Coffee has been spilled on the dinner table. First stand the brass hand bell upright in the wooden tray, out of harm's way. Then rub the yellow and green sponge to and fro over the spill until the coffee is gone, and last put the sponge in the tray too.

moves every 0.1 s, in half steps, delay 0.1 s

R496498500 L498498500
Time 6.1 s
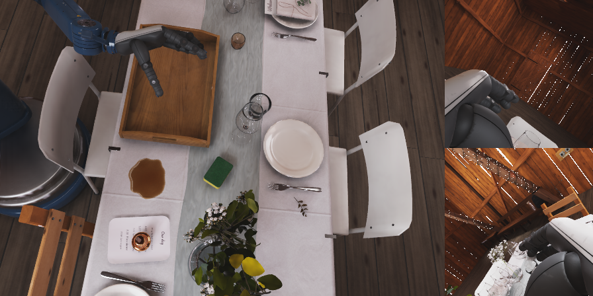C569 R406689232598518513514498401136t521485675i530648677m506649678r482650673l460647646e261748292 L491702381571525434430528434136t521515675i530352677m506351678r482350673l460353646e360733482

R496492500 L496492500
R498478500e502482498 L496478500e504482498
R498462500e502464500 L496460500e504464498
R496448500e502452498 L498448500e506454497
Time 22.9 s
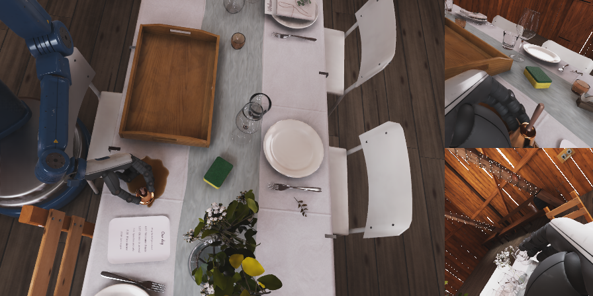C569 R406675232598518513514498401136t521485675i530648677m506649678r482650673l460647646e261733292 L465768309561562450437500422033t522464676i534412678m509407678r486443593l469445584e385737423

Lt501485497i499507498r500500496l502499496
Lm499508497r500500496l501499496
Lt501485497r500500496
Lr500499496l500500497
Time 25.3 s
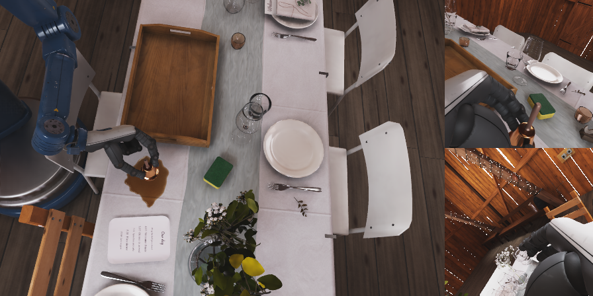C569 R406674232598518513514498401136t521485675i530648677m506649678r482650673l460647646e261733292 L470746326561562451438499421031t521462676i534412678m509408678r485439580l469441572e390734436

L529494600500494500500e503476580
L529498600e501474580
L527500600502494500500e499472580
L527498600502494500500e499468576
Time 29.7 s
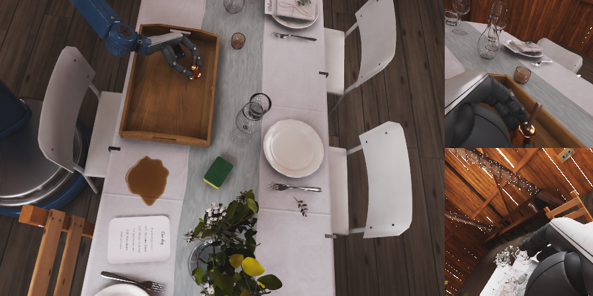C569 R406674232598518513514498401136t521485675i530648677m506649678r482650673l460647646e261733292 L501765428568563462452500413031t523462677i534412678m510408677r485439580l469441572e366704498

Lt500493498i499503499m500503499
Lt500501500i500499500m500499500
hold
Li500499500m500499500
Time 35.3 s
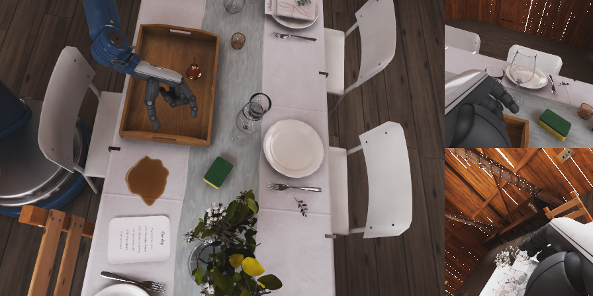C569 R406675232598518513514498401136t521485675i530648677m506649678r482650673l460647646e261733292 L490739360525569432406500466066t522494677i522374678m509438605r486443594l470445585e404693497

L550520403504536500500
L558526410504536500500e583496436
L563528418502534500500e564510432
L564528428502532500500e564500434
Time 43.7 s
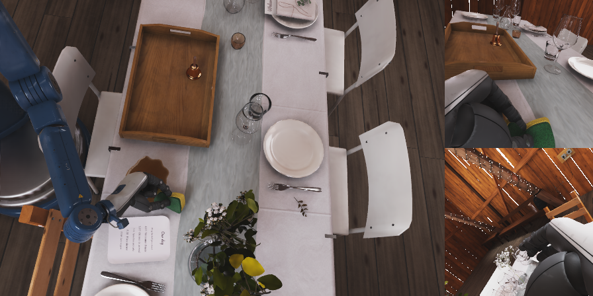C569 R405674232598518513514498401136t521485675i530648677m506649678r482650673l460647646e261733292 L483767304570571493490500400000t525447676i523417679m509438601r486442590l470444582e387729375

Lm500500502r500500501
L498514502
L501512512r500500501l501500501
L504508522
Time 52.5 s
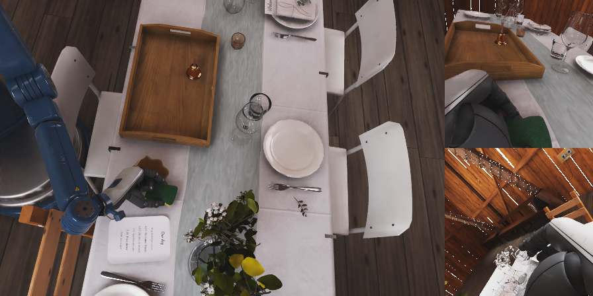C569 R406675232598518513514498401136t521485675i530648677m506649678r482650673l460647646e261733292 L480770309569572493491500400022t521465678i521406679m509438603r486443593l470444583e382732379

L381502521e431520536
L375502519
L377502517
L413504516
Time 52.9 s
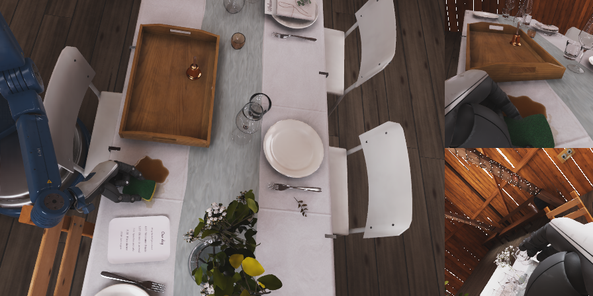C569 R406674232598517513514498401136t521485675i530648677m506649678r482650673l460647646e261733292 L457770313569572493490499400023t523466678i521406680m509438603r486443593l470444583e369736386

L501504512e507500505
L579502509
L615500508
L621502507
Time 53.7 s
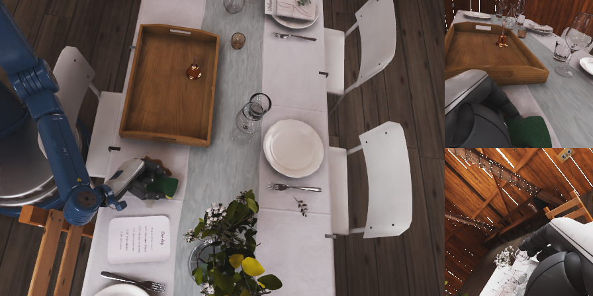C569 R406675232598518513514498401136t521485675i530648677m506649678r482650673l460647646e261733292 L480771316569572493491500400022t521466678i521406679m509438603r486443593l470444583e381734385

L381502521
L375502519e429516535
L377502517
L397504515
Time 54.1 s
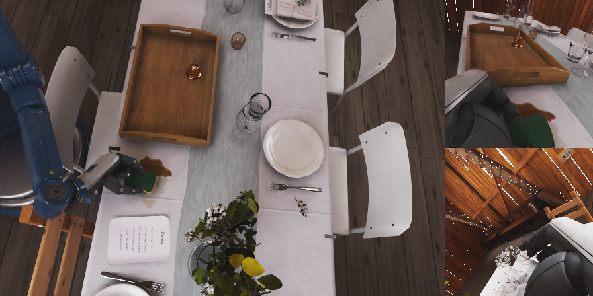C569 R406674232598518513514498401136t521485675i530648677m506649678r482650673l460647646e261733292 L458770320569572493490499400023t523466678i521406679m509438603r486443593l470444583e369737392

L439504510
hold
L494502503
hold
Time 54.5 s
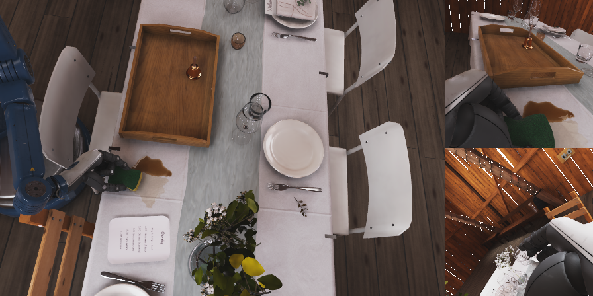C569 R406674232598518513514498401136t521485675i530648677m506649678r482650673l460647646e261733292 L448770321570572493490500400023t523466678i522406679m509438603r486443593l470444583e360738396

L510500503
L555500505
L597500505
L621500507
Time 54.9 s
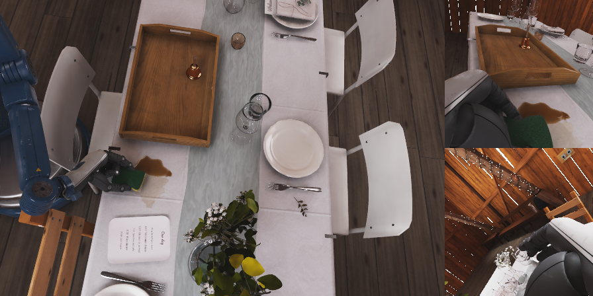C569 R405674232598517513514498401136t521485675i530648677m506649678r482650673l460647646e261733292 L452770321569572493490500400022t521466678i521406679m509438603r486443593l470444583e363738395

L621500507
L619500509
L583500511
L499500516
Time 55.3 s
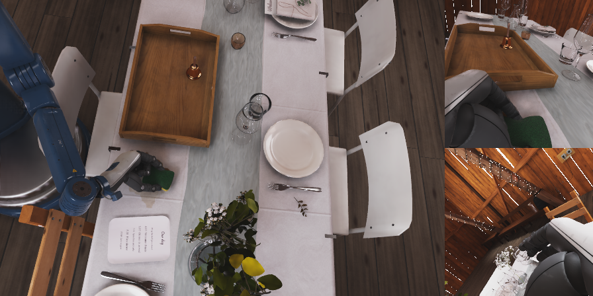C569 R406675232598518513514498401136t521485675i530648677m506649678r482650673l460647646e261733292 L479771322569572494491500400022t521466678i521406679m509438603r486443593l470444583e376736390

L421500517
L383502519
L377500519
L379502519
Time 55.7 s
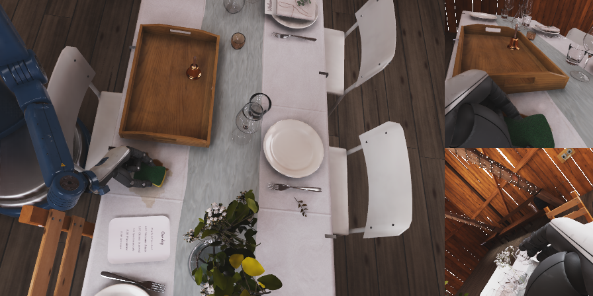C569 R406674232598518513514498401136t521485675i530648677m506649678r482650673l460647646e261733292 L465770325569572493490499400023t523466678i521406679m509438604r486443593l470444583e369738395

L417504515
L503504512
L579502507
L615500508500498500500
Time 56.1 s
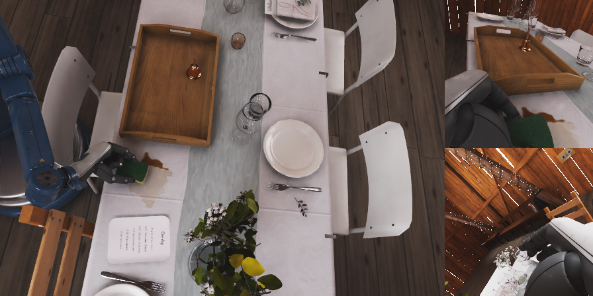C569 R405674232598517513514498401136t521485675i530648677m506649678r482650673l460647646e261733292 L456770328570571493490500400022t521466678i521406679m509438603r486443593l470444583e359739399

L621502507
L621500507500498500500
L587498510500498500500
L507500515500498500500
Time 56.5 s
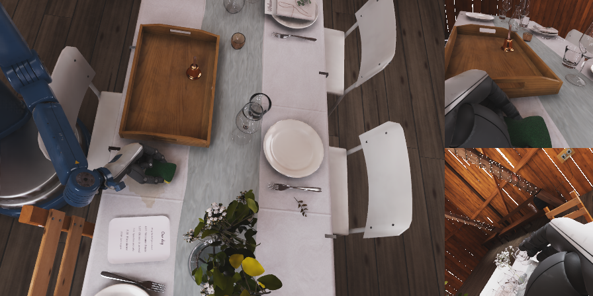C569 R406674232598518513514498401136t521485675i530648677m506649678r482650673l460647646e261733292 L481770329570572494492500400022t521466678i521406679m509438603r486443593l470444583e373737394

L434500520500498500500
L401500521500496500500
L395500519
L395502519500496498500
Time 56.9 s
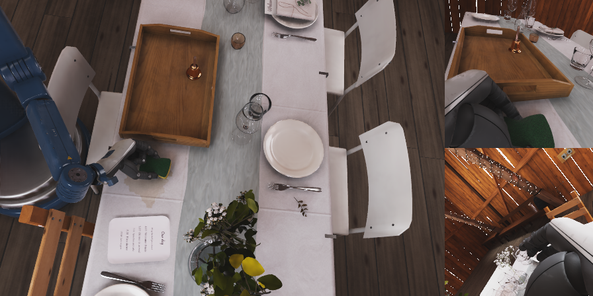C569 R406674232598518513514498401136t521485675i530648677m506649678r482650673l460647646e261733292 L469770332569572495494499400023t523466678i521406679m509438604r486443593l470444583e368738397

L429504518
L509502511500496500500
L581502509
L615502508500496502500
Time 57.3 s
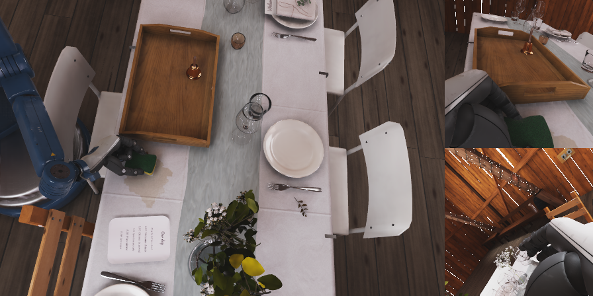C569 R405674232598517513514498401136t521485675i530648677m506649678r482650673l460647646e261733292 L463770335570571497496499400023t521466678i521406679m509438603r486443593l470444583e359739400

L585502508
L501500510500498500500
L421500511
L385500512
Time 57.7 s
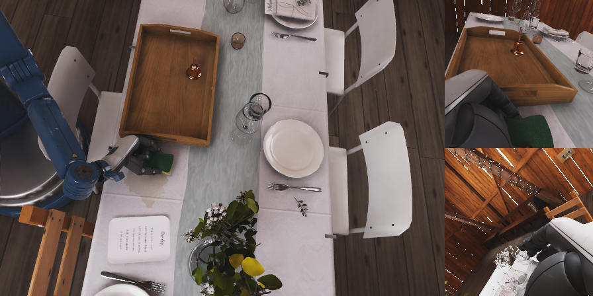C569 R406675232597518513514498401136t521485675i530648677m506649678r482650673l460647646e261733292 L475770336569572498497499400022t522466678i521406679m509438603r486443593l470444583e367738396

L410500508
L498502502
L576502495
L612502494
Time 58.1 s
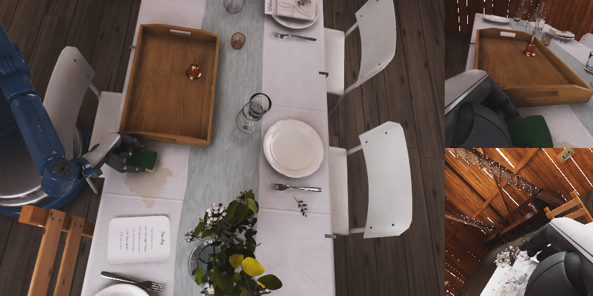C569 R405674232598517513514498401136t521484675i530648677m506649678r482650673l460647646e261733292 L463770337570571498497499400022t521466678i521406679m509438603r486443593l470444583e357739400

L600500497
L556500501
L518500502
L500500502
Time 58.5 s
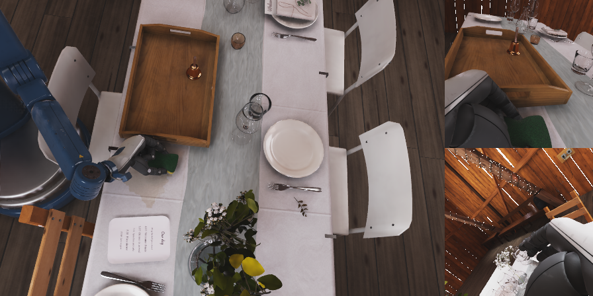C569 R406675232598518513514498401136t521485675i530648677m506649678r482650673l460647646e261733292 L479771336569572498498500400022t520465678i521406679m509438603r486443593l470444583e369738394

hold
hold
L500480500e518500504
L500456500e524498504
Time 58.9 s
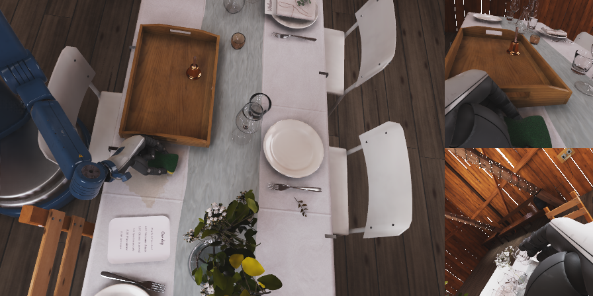C569 R406674232598518513514498401136t521484675i530648677m506649678r482650673l460647646e261733292 L479770336569572498498500400022t520465678i521406679m509438603r486443593l470444583e369738394

L500432498e522496496
L498414500e517496490
L506406518500504500500
L514414543500510500500
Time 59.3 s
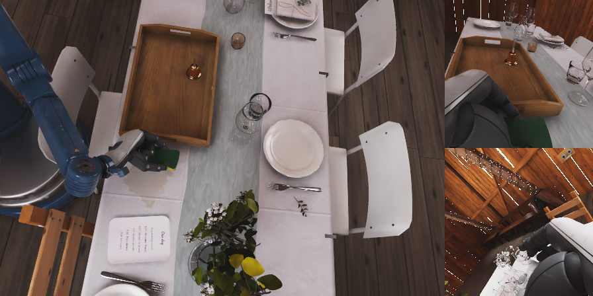C569 R406674232598518513514498401136t521484675i530648677m506649678r482650673l460647646e261733292 L480755336569572497497499400022t520466678i521406679m509438604r486443593l470444583e373737394

L525444578502520498500
R500498504 L533474603502528498500e509508628
L536494615500532498500e506502652
L536500615500530498500e500492655
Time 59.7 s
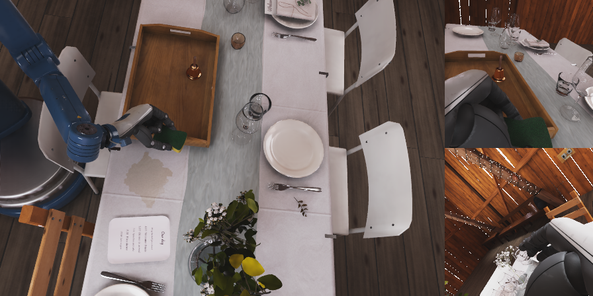C569 R406674232598518513514498401136t521485675i530648677m506649678r482650673l460647646e261733292 L486746352568572487481500402022t520466678i521406679m509438604r486443593l470444583e375739410

L536506613500530498500e496482653
L536508611502530498500e496472653
L534522605502528498500e491464647
L529538594500526498500e486458632
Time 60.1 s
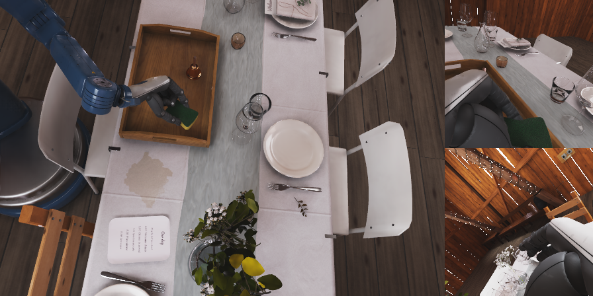C569 R406674232598518513514498401136t521485675i530648677m506649678r482650673l460647646e261733292 L494747374563572472460500408022t520466678i521406679m509438604r486443593l470444583e375735443

L520556570500516498500e482468590
L512566547e484484544
L506564526e487496513
L501556514e488500501
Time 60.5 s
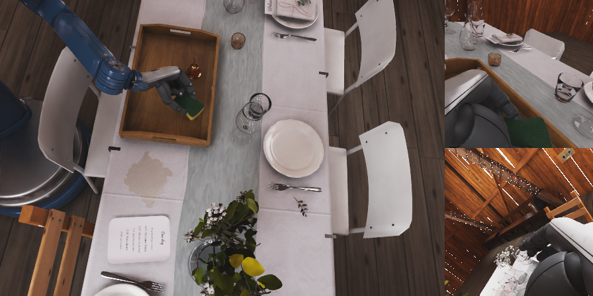C569 R406674233598518513514498401136t521484675i530648677m506649678r482650673l460647646e261733292 L498760387561572466451500413022t520466678i521406679m509438604r486443593l470444583e372729463

R496498498 L499540508
L497526506
L496512504
hold
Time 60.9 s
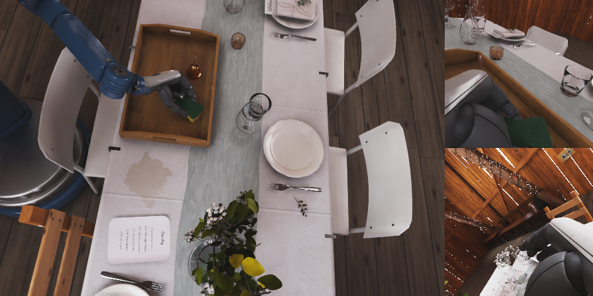C569 R406675232598518513514498401136t521484675i530648677m506649678r482650673l460647646e261733292 L499767388561571466451500413022t521466678i521406679m509438604r486443593l470444583e370728463

hold
hold
R498498502 Lt500495499i500504499m500500501
Lt500504499i500493499l500501501
